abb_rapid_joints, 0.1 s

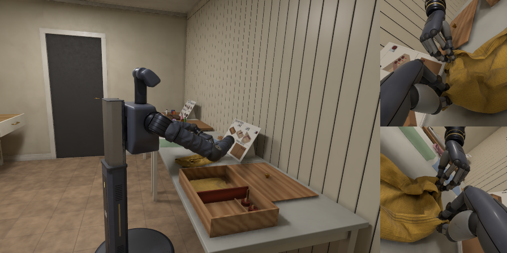R joints 58 24 -59 67 99 -45 -64, 664 -27 64, 28 31 -91, 19 91 37, 0, tips 11 37 124, 20 48 125, 3 50 127, -12 47 122, -28 49 110. L joints 67 33 -76 64 124 -42 -77, 671 90 65, 27 -31 -91, -19 91 -37, 0, tips 15 -36 125, 23 -51 126, 4 -51 126, -12 -47 121, -27 -48 109. Torso joints 662. Base. Camera -450 -1250 605, 55 81 -21, 83 -56 4
T_ROB_R: MoveAbsJ [57.9,24.2,-59.2,66.6,99.0,-45.0,-63.7], vmax, fine, tool0;
T_ROB_R: g_MoveTo 0.0;
T_ROB_R: Set_thumb [11.4,36.6,124.4];
T_ROB_R: Set_index [20.2,48.0,124.8];
T_ROB_R: Set_middle [3.1,50.3,127.4];
T_ROB_R: Set_ring [-12.3,46.7,122.1];
T_ROB_R: Set_little [-27.7,48.7,109.5];
T_ROB_L: MoveAbsJ [66.8,32.7,-75.9,63.9,124.2,-41.8,-77.5], vmax, fine, tool0;
T_ROB_L: g_MoveTo 0.2;
T_ROB_L: Set_thumb [14.7,-35.8,125.3];
T_ROB_L: Set_index [23.5,-50.9,125.8];
T_ROB_L: Set_middle [3.6,-51.0,126.4];
T_ROB_L: Set_ring [-12.3,-46.9,121.4];
T_ROB_L: Set_little [-27.3,-48.4,109.2];
Set_torso [662.0];
Set_base [0.0,0.0,0.0];

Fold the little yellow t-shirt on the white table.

T_ROB_R: MoveAbsJ [58.1,25.7,-59.1,69.4,99.0,-45.7,-61.5], vmax, fine, tool0;
T_ROB_R: Set_thumb [16.9,55.9,117.9];
T_ROB_R: Set_index [19.5,37.1,120.9];
T_ROB_R: Set_middle [4.5,41.3,122.9];
T_ROB_R: Set_ring [-12.2,46.5,122.0];
T_ROB_R: Set_little [-27.6,48.6,109.5];
T_ROB_L: MoveAbsJ [67.3,34.5,-76.0,67.0,124.0,-42.0,-75.5], vmax, fine, tool0;
T_ROB_L: g_MoveTo 0.0;
T_ROB_L: Set_thumb [16.9,-57.5,117.5];
T_ROB_L: Set_index [20.1,-37.8,121.1];
T_ROB_L: Set_middle [4.5,-43.3,122.6];
T_ROB_L: Set_ring [-12.0,-47.2,121.2];
T_ROB_L: Set_little [-27.2,-48.4,109.2];
Set_base [-0.2,0.0,0.0];
